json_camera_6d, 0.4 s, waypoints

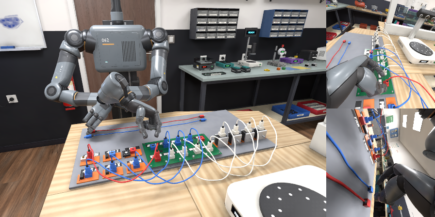R -312 88 780, -65 76 5, 9 14 -99, 10, tips 16 28 124, 25 65 125, 6 44 75, -13 40 66. L -44 88 642, 16 93 -33, -88 -2 -48, 11, tips 17 -27 124, 25 -65 125, 6 -44 75, -13 -40 66. Base. Camera 444, -1 -91 -41
{"right": {"position": [-0.312, 0.088, 0.780], "rotation": [0.755, 0.637, 0.154, 0.087, 0.136, -0.987], "gripper": 0.010, "thumb": [0.016, 0.028, 0.124], "index": [0.025, 0.065, 0.125], "middle": [0.006, 0.044, 0.075], "ring": [-0.013, 0.040, 0.066]}, "left": {"position": [-0.044, 0.088, 0.642], "rotation": [0.449, -0.369, -0.813, -0.879, -0.018, -0.477], "gripper": 0.011, "thumb": [0.017, -0.027, 0.124], "index": [0.025, -0.065, 0.125], "middle": [0.006, -0.044, 0.075], "ring": [-0.013, -0.040, 0.066]}, "base": [0.000, 0.000, 0.000]}

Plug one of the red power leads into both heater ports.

{"right": {"position": [-0.311, 0.087, 0.780], "rotation": [0.755, 0.637, 0.154, 0.087, 0.135, -0.987], "gripper": 0.011, "thumb": [0.016, 0.027, 0.124], "index": [0.025, 0.066, 0.125], "middle": [0.006, 0.044, 0.075], "ring": [-0.013, 0.040, 0.066]}, "left": {"position": [-0.032, 0.127, 0.649], "rotation": [0.476, -0.382, -0.792, -0.862, -0.026, -0.506], "gripper": 0.011, "thumb": [0.017, -0.027, 0.124], "index": [0.025, -0.066, 0.125], "middle": [0.006, -0.044, 0.075], "ring": [-0.013, -0.040, 0.067]}, "base": [0.000, 0.000, 0.000]}
